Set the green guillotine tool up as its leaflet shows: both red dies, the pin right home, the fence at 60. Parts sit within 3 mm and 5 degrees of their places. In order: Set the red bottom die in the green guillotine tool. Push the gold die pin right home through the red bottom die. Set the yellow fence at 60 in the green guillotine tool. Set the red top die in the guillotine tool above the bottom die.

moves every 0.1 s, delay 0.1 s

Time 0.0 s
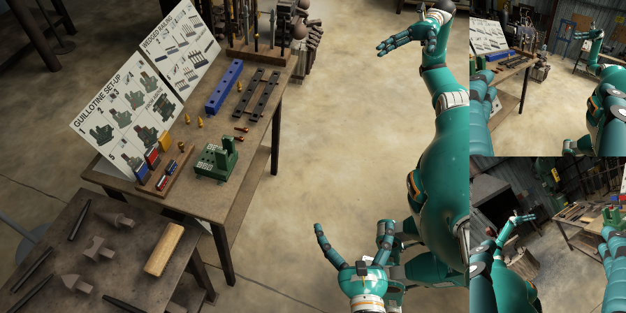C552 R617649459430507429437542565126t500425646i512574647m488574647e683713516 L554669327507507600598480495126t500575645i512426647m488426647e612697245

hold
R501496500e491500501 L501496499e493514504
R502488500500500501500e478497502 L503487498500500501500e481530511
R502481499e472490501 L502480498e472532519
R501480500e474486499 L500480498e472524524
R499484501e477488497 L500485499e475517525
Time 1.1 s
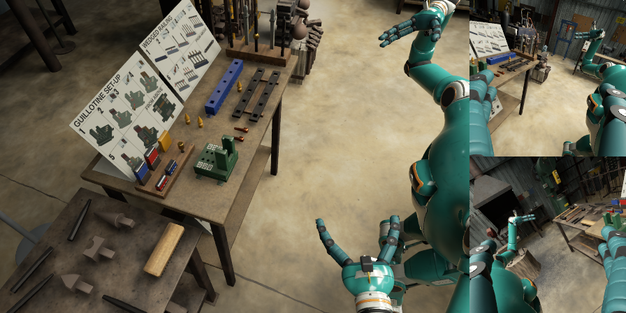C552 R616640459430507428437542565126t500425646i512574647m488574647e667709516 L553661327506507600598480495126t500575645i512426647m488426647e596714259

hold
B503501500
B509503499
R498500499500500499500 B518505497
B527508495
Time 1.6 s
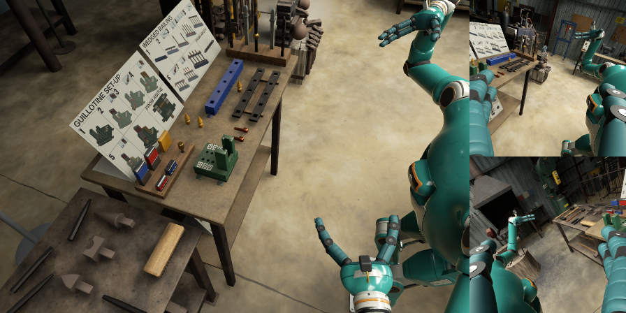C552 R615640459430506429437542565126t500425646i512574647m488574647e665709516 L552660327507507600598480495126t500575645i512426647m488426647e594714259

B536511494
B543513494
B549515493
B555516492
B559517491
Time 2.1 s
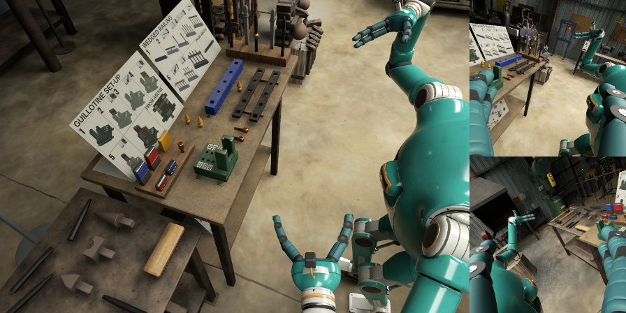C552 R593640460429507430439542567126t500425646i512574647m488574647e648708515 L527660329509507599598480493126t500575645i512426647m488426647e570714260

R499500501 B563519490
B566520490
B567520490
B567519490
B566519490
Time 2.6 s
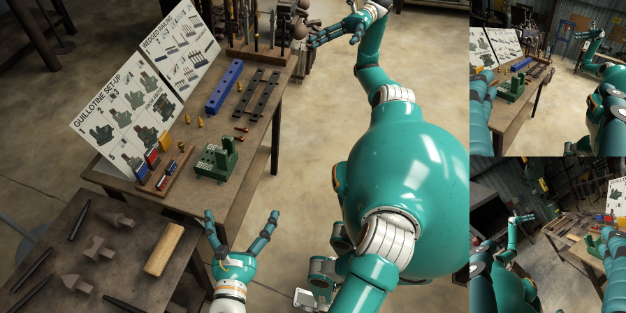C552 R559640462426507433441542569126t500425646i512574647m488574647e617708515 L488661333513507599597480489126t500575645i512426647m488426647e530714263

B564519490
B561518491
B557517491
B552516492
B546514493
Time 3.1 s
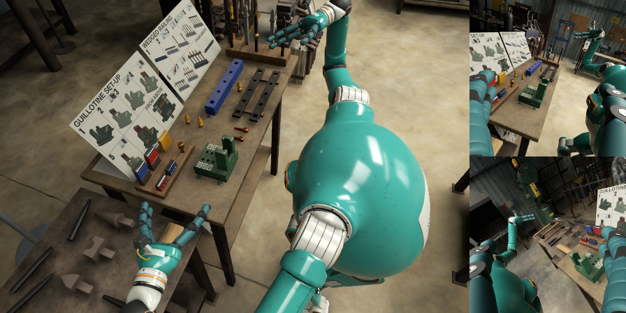C552 R528640465424507436444542571126t500425646i512574647m488574647e586708517 L452661339516507598597480485126t500575645i512426647m488426647e491714268

B538511494
B530509495
B522507497
B514504498
B506502499
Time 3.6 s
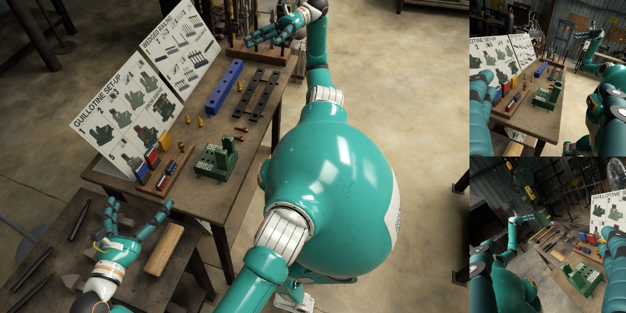C552 R511640467423507437445542572126t500425646i512574647m488574647e569708518 L433661343518507598597480484126t500575645i512426647m488426647e468714271

hold
hold
hold
R499500500
hold
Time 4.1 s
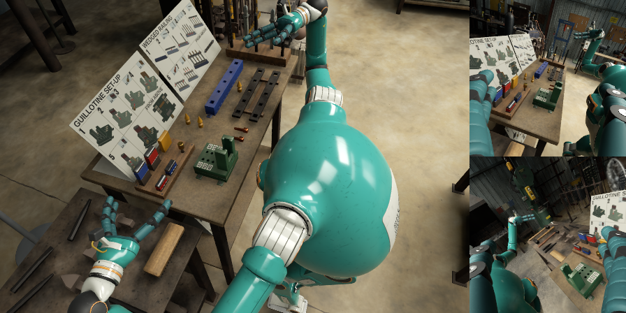C552 R511640467423507437445542572126t500425646i512574647m488574647e568708518 L433660343518507598597480484126t500575645i512426647m488426647e467714271

hold
hold
R496503497502499500500t500508500i500492500m500492500
R491507493504497500500t500512500i500488500m500488500
R485512488507495500500t500511500i500489500m500489500
R479516484510494499500t500509499i500490499m500490499
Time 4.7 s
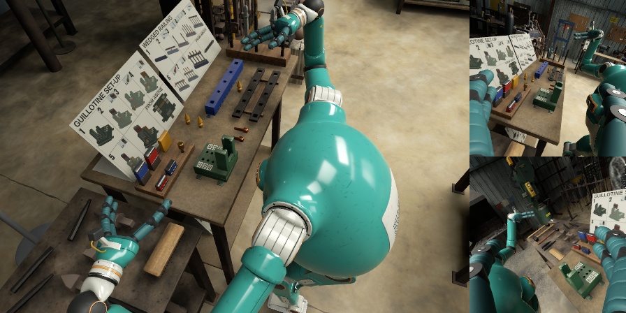C552 R508642465425510435443539572113t500434646i512564647m488564647e567708518 L433660343518507598597480484126t500575645i512426647m488426647e467714271

R473521479513492499500t500507500i500489500m500489500
R470524475515490499500t500506500i500489500m500489500
R468525474516490499500t500506500i500488500m500488500
R468525474516490500500t500507500i500489500m500489500
R468525474516490500500t500507500i500489500m500489500
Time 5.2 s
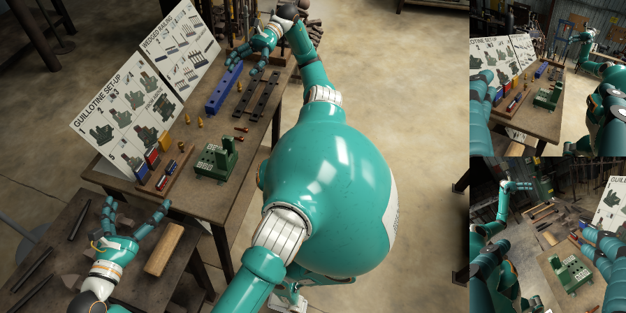C552 R493655453437529428432522569087t500444646i512549647m488549647e561702520 L433660343518507598597480484126t500575645i512426647m488426647e467714271

R468525474516491500500t500508500i500488500m500488500
R469524474515491499500t500508500i500488500m500488500
R469523475515491499500t500509500i500488500m500488500e470468501
R468523477515492498500t500509500i500488500m500488500e455477496
R467523477515492497500t500509500i500489500m500489500e444485491
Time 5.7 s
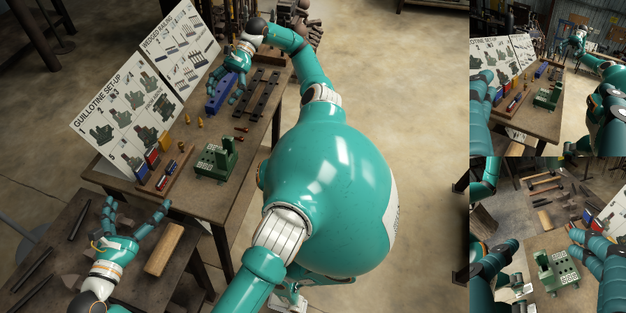C552 R477669439451551429420505559059t500456646i512532647m488532647e550685522 L433660343518507598597480483126t500575645i512426647m488426647e467714271

R466522476516493496500t500511500i500494500m500494500
R465521477516495494500t500512500i500495500m500495500
R465520478516496493500t500512500
R466520479516497492500t500503499i500496499m500496499
R466520480517497492500t500512496i500490497m500490497
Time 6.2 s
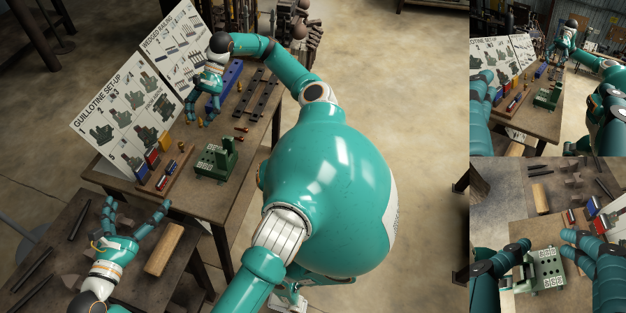C552 R459681427466574443413498549034t500472646i512523647m488523647e519678514 L433660343518507598597480483126t500575645i512426647m488426647e467714271

R465520479517497492500t500503499i500499499m500499499
R465520479516497492500t500511498i500494499m500494499
R466521479516497492500t500499502i500505502m500505502
R466521479517497493500i500504501m500504501
R466521479517497493500i500505501m500505501
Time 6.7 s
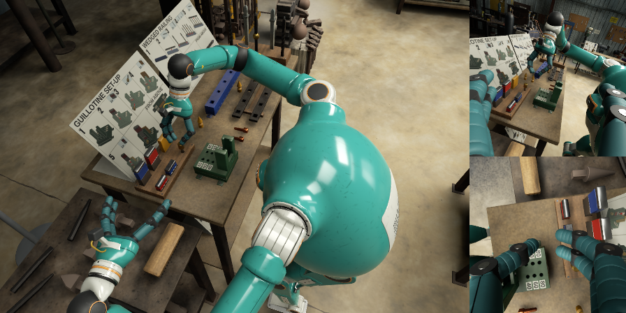C552 R440693417482593467410498543022t500479644i512519646m488519646e493671494 L433660343518507598597480483126t500575645i512426647m488426647e467714271

R466521479516497492500
R468521479516496492500
R473522482514497494500
R478524485511498496500
R486527489507498497500
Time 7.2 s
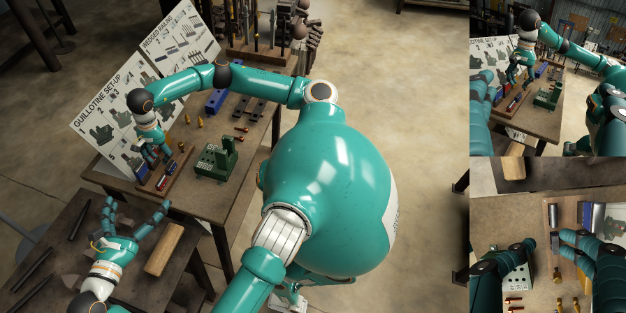C552 R424705407497600494407500537028t500477646i512522647m488522647e477666465 L433661343518507598597480483126t500575645i512426647m488426647e467714271

R494529493504499499500
R499528497502500500500
R501523498
R502517499
R502511499
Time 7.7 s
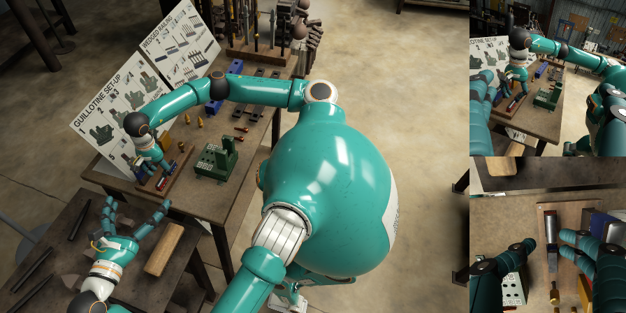C552 R422719405500600500407500536028t500477646i512522647m488522647e475671457 L433660343518507598597480484126t500575645i512426647m488426647e467714271

R501506500
hold
hold
hold
R499502500
R498504501
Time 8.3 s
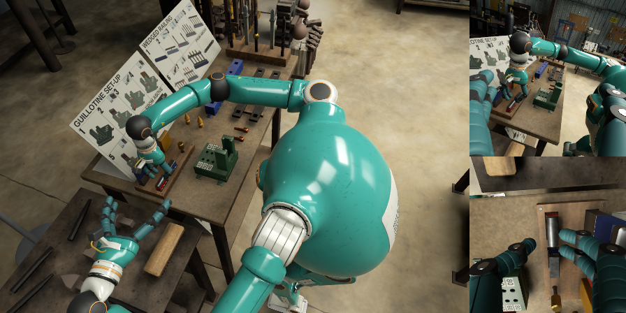C552 R422721405500600500407500536028t500477646i512522647m488522647e475673458 L433660343518507598597480484126t500575645i512426647m488426647e467714271

R497508501
R497511501500499500500
R497514501
R497516501
R499516500
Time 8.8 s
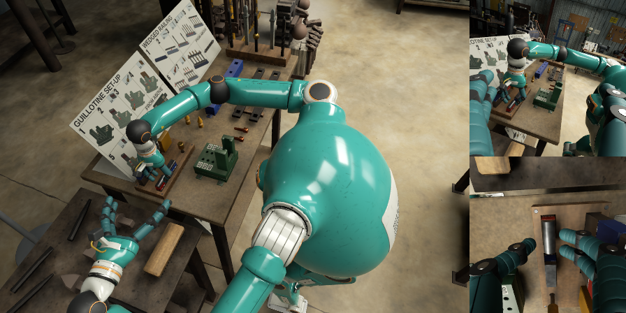C552 R420727405500600500406500535028t500477646i512522647m488522647e475675457 L433660343518507598597480484126t500575645i512426647m488426647e467714271

R500513500499500500500
R500509500
R500506500
R500503500
hold
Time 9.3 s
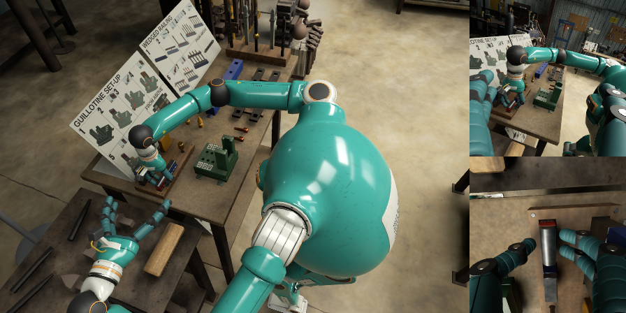C552 R420732405500600499406500535028t500477646i512522647m488522647e475679458 L433660343518507598597480484126t500575645i512426647m488426647e467714271

hold
Rt500505500i500496500m500496500
Ri500495500m500495500
Rt500505500
Rt500505500i500495500m500495500
Rt500505500i500495500m500495500
Rt500505500i500495500m500495500
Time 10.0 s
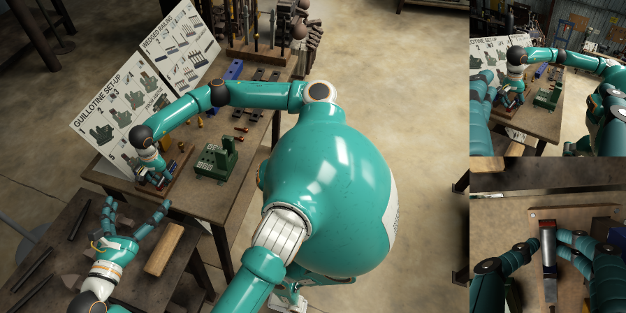C552 R420732405500600499406500535018t500482646i512518647m488518647e475679458 L433660343518507598597480484126t500575645i512426647m488426647e467714271

Rt500506497i500495498m500495498
Rt500519491i500486494m500486494
Rt500530483i500477489m500477489
Rt500532480i500475487m500475487
R500499499i500474487m500474487
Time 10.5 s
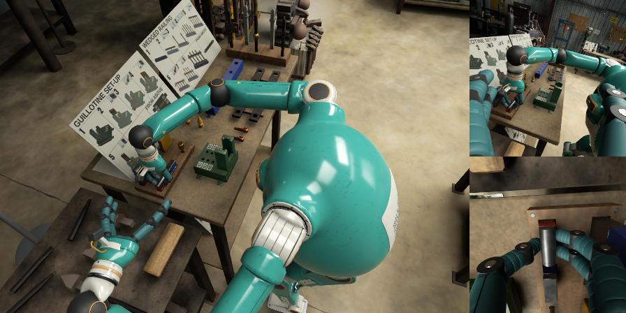C552 R420733405500600499406500535013t500486645i512515646m488515646e475679458 L433661343518507598597480484126t500575645i512426647m488426647e467714271

R500496499t500531481
R500492500
R500485500
R501480500
R503474502
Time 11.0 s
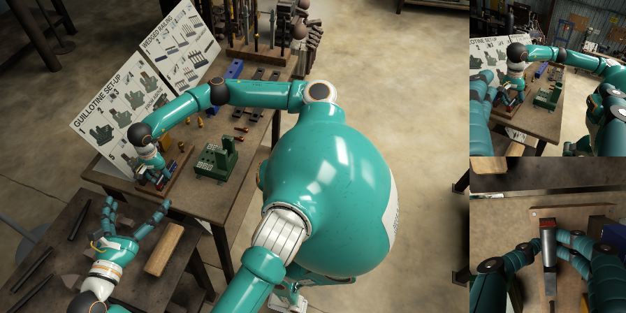C552 R420729405500600499406500535012t500486645i512515646m488515646e475677458 L433660343518507598597480484126t500575645i512426647m488426647e467714271

R507471504
R515470507
R522470510
R529469514e510478527
R535470517e514475532
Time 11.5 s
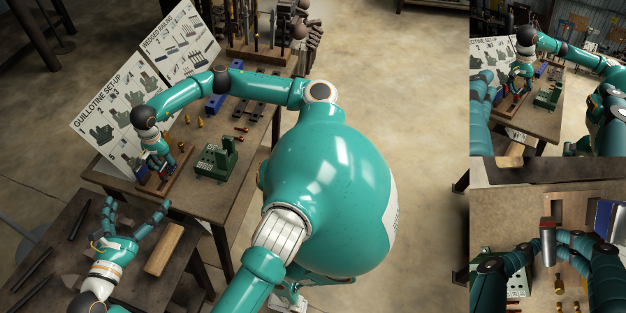C552 R428714409499600499406500535012t500486645i512515646m488515646e476670463 L433660343518507598597480483126t500575645i512426647m488426647e467714271

R537470518e518470532
R538471518e519473530
R538471517e519478527
R538475516e522476526
R538479515e524476525
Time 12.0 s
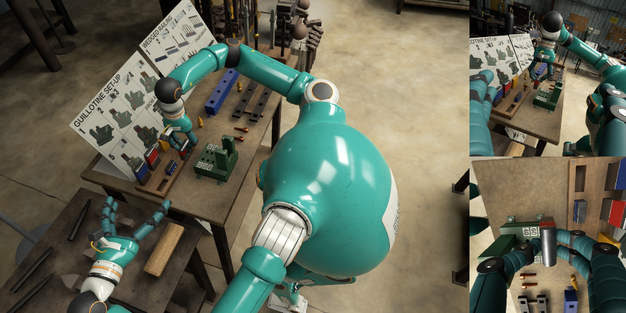C552 R448699418500600499406500535012t500486645i512515646m488515646e486657480 L433661343518507598597480483126t500575645i512426647m488426647e467714271

R539486514
R539494512
R538499510
R534500508
R529500507
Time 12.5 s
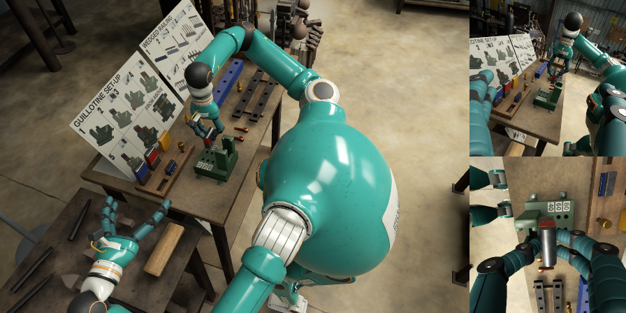C552 R469694425500600499406500535012t500486645i512515646m488515646e497650492 L433661343518507598597480483126t500575645i512426647m488426647e467714271

R521501505
R513500503
R506500501
hold
R500499500
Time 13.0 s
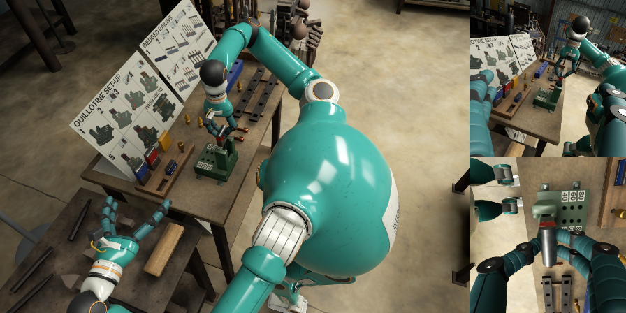C552 R478695427500600499406501535012t500486645i512515646m488515646e502650497 L433660343518507598597480484126t500575645i512426647m488426647e467714271

hold
hold
R501499500500500501500
R501500500
R501502500500500501500
R502504500501500501500
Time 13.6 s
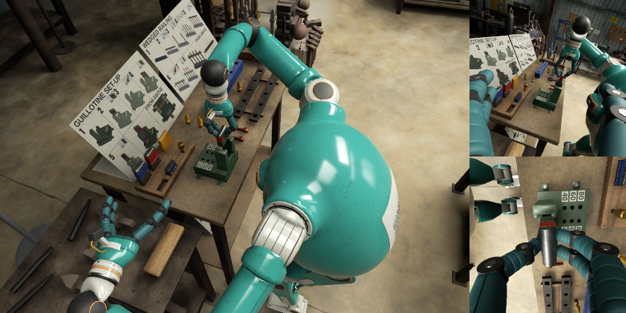C552 R478695427500600499406500535012t500486645i512515646m488515646e502650497 L433660343518507598597480484126t500575645i512426647m488426647e467714271

R502506500
R502508499500500501500e501500501
R501510499500500501500
R500512500
R500515500
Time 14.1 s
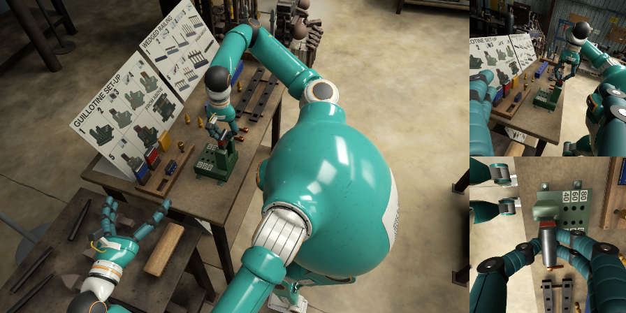C552 R478700426498600500406498535012t500486645i512515646m488515646e502651497 L433661343518507598597480484126t500575645i512426647m488426647e467714271

R500517500
R500518500
R500518501
R500518501t500530483i500473487m500473487
R500518501
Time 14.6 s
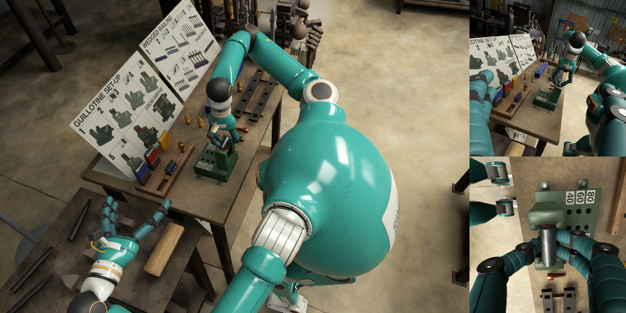C552 R479710426498600500406498535012t500486645i512515646m488515646e501656498 L433660343518507598597480484126t500575645i512426647m488426647e467714271

R500519501
R500518501e498507499
R500516501
R500513501
R500511501
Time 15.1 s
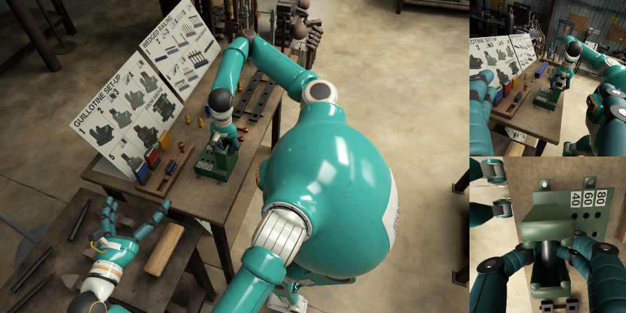C552 R479719426498600500406498535012t500486645i512515646m488515646e500661499 L433661343518507598597480484126t500575645i512426647m488426647e467714271

R500508501
R500504501
R500502501
hold
hold
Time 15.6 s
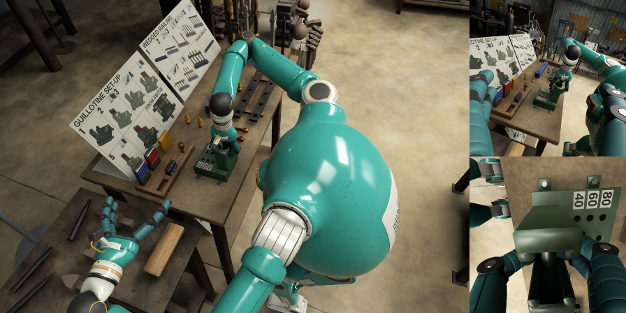C552 R479723426498600500406498535012t500486645i512515646m488515646e499663499 L433660343518507598597480484126t500575645i512426647m488426647e467714271

R499501501501500500500t500516493i500486495m500486495
R499500501t500499500i500499500m500499500
Rt500499500i500501500m500501500
Rt500498500i500503500m500503500
Rt500498500i500504500m500504500
Rt500494500i500506500m500507500
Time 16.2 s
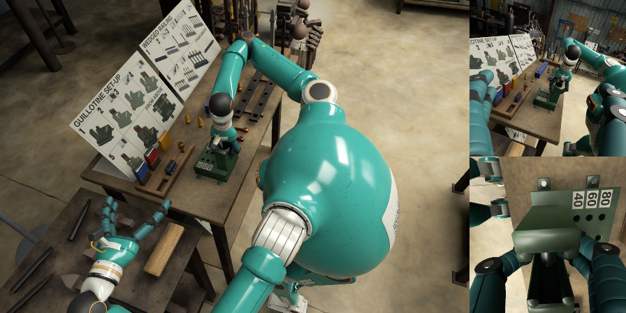C552 R478722426498600501406498535017t500483645i512517647m488516646e499663499 L433661343518507598597480484126t500575645i512426647m488426647e467714271

R500496500t500493500m500508500
R500491500t500493500m500508500
R501484500t500497500m500504500
R501477500m500499500
R500471500t500501500
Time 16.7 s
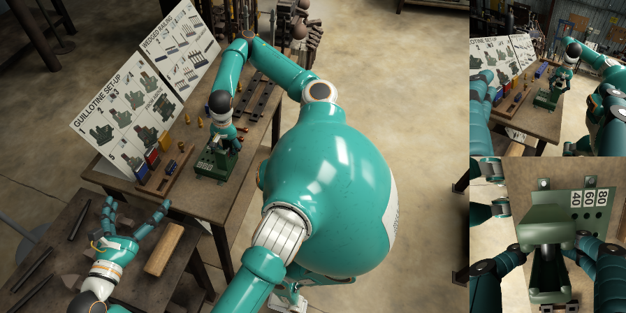C552 R479719427498600501406498535031t500475645i512523647m488525646e499661499 L433661343518507598597480483126t500575645i512426647m488426647e467714271

R499468500499500500500t500499500i500502500m500499500
R497471501499502500500e506481498
R493476502500505500500e504486499
R486485505500509499500e502492499
R480493507500513499500e499498498
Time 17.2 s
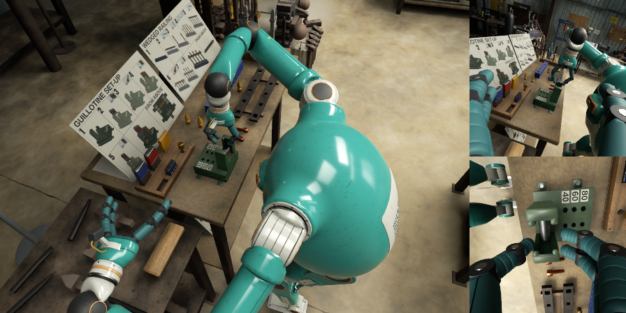C552 R477704427497600500408498538032t500474645i512524647m488524646e502653498 L433660343518507598597480483126t500575645i512426647m488426647e467714271

R475500509500516499500e498501499
R472503510500517500500
R470505511500518500500
R470506511500519500500
R470506511500519500500
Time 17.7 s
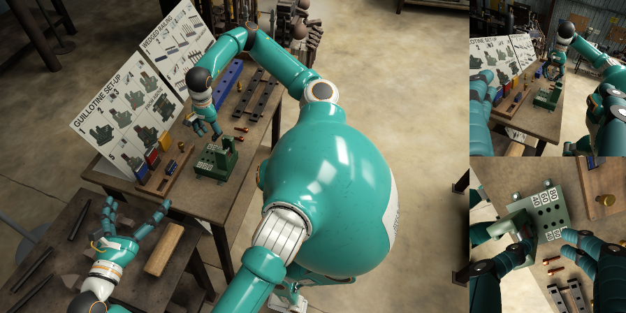C552 R463703432499600500422499563033t500474645i512525647m488524646e500653497 L433660343518507598597480484126t500575645i512426647m488426647e467714271

R471506511500519500500
R471505510500519500500
R470506510500519500500
R471506510500518501500
R472507510500517501500
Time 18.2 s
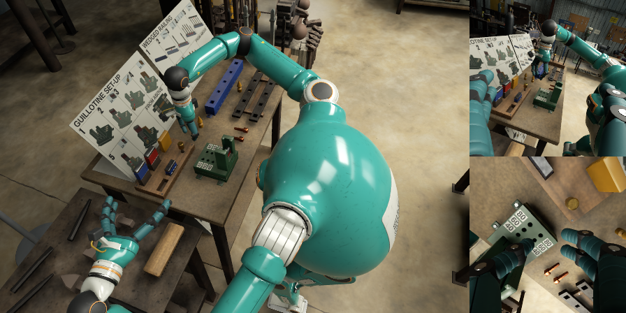C552 R447706438501600500450500586033t500474645i512525647m488524646e496656494 L433660343518507598597480484126t500575645i512426647m488426647e467714271

R476510509499515500500
R481514507500512500500
R487517505500508500500
R493517502500504501500e498504499
R497515501500502501500
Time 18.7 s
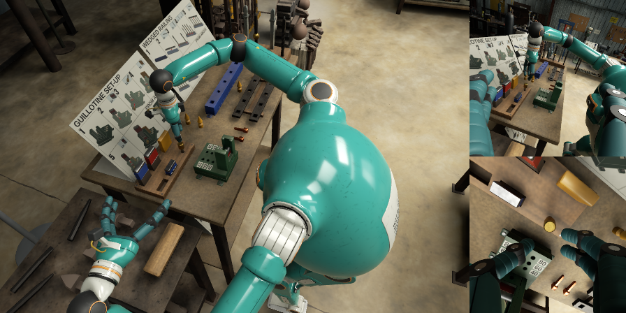C552 R435713442501600500473501596033t500474645i512525647m488524646e492660491 L433660343518507598597480484126t500575645i512426647m488426647e467714271

R500510501
R501506500
hold
hold
R500501500
R500503500
